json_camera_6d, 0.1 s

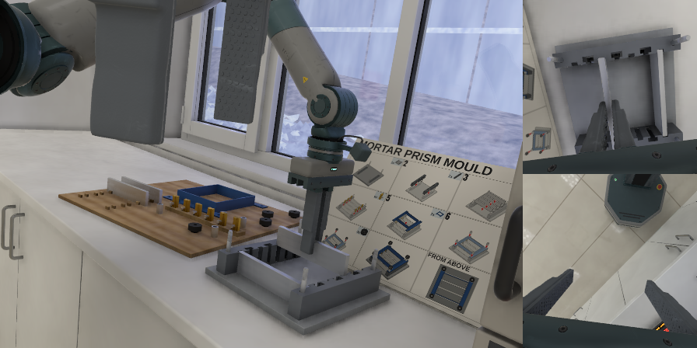R -31 -35 230, -13 97 19, 21 -16 96, 128. L 92 134 867, -13 97 19, -73 4 -69, 10. Base. Camera 361, 13 -97 -19
{"right": {"position": [-0.031, -0.035, 0.230], "rotation": [-0.968, -0.166, 0.186, 0.213, -0.158, 0.964], "gripper": 0.128}, "left": {"position": [0.092, 0.134, 0.867], "rotation": [0.675, 0.223, -0.703, -0.727, 0.038, -0.686], "gripper": 0.010}, "base": [0.000, 0.000, 0.000]}

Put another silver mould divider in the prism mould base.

{"right": {"position": [-0.032, -0.035, 0.230], "rotation": [-0.969, -0.165, 0.187, 0.213, -0.159, 0.964], "gripper": 0.128}, "left": {"position": [0.091, 0.148, 0.870], "rotation": [0.675, 0.223, -0.703, -0.727, 0.038, -0.686], "gripper": 0.000}, "base": [0.000, 0.000, 0.000]}
